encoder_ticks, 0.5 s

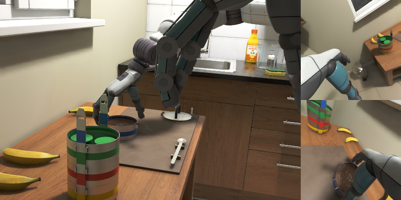R joints 127 56 -116 103 77 -35 20, 762 -237 72, -4 -2 -100, 82 56 -4, 119, tips 21 -19 149, 30 135 151, 5 135 152. L joints 109 106 -59 130 88 -69 28, 502 499 363, 0 0 -100, -100 0 0, 119, tips 22 14 152, 30 -130 154, 6 -130 154. Torso joints 391. Base. Camera 564 862 447, 9 -96 -26, -99 -10 5
3494,2682,724,3218,2928,1646,2271,119,21,-19,149,30,135,151,5,135,152,3284,3250,1374,3523,3053,1258,2364,119,22,14,152,30,-130,154,6,-130,154,391,0,0,2048

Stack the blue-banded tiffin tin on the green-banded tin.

3483,2679,725,3214,2917,1653,2276,103,21,-7,153,30,128,153,5,127,154,3284,3250,1374,3523,3054,1258,2364,119,22,14,152,30,-130,154,6,-130,154,391,0,0,2048
